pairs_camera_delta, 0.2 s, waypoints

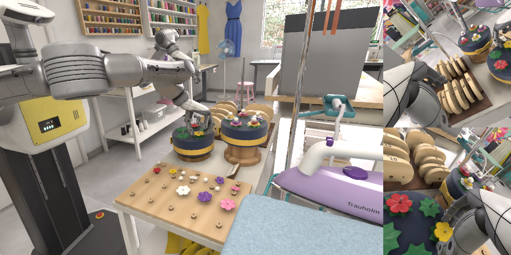R 28 18 812, 4 92 39, 98 -11 15, 34, tips 14 25 134, 26 76 136, 7 76 135, -11 47 60. L -31 -238 1049, 5 92 38, -93 -10 36, 104, tips 9 10 133, 25 -112 135, 6 -113 135, -11 -113 131. Base. Camera 452, -5 -92 -38

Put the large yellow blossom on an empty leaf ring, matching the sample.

R: position x=+0 y=+0 z=+0 grip=-14 thumb thumb_x=+0 thumb_y=+0 thumb_z=+1 index index_x=+0 index_y=-1 index_z=+0 middle middle_x=+0 middle_y=-1 middle_z=+0 ring ring_x=+0 ring_y=-1 ring_z=+0 | L: position x=+0 y=+0 z=+0 rotation rx=+0.0 ry=+0.0 rz=-0.1 | base forward=+0 left=+0 turn_left=+0.0
